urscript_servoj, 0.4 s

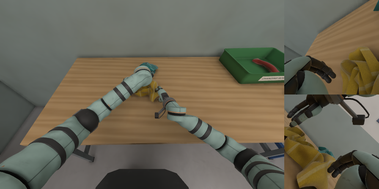R joints 31 33 -42 109 0 -58 74, 557 -95 40, 55 13 -82, 80 20 57, 40, tips 12 13 105, 18 65 105, 4 66 105. L joints 63 8 -38 70 52 -141 144, 596 77 60, 5 7 -100, -62 -78 -9, 40, tips 13 -13 104, 18 -65 105, 4 -66 105. Torso joints 224. Base. Head 0 42. Camera 153 -1 542, 63 0 -77, 0 -100 0
servoj([0.5483, 0.5787, -0.7327, 1.8959, -0.0013, -1.0129, 1.2924]) # right
rq_move(129) # right
set_thumb([0.012, 0.013, 0.105]) # right
set_index([0.018, 0.065, 0.105]) # right
set_middle([0.004, 0.066, 0.105]) # right
servoj([1.0953, 0.1364, -0.6598, 1.2228, 0.8999, -2.4641, 2.5178]) # left
rq_move(130) # left
set_thumb([0.013, -0.013, 0.104]) # left
set_index([0.018, -0.065, 0.105]) # left
set_middle([0.004, -0.066, 0.105]) # left
set_torso([0.224])
set_base([0.000, 0.000, 0.0000])
set_head([0.0007, 0.7346])

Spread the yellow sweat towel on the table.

servoj([0.5872, 0.5549, -0.7295, 1.8565, 0.1062, -1.0851, 1.2692]) # right
rq_move(117) # right
set_thumb([0.012, 0.011, 0.105]) # right
set_index([0.018, 0.067, 0.105]) # right
set_middle([0.004, 0.067, 0.105]) # right
servoj([1.1010, 0.1477, -0.6922, 1.1756, 0.8820, -2.3710, 2.4842]) # left
rq_move(153) # left
set_thumb([0.013, -0.014, 0.104]) # left
set_index([0.018, -0.064, 0.105]) # left
set_middle([0.004, -0.063, 0.105]) # left
set_base([0.000, 0.000, -0.0001])
set_head([-0.0004, 0.7344])
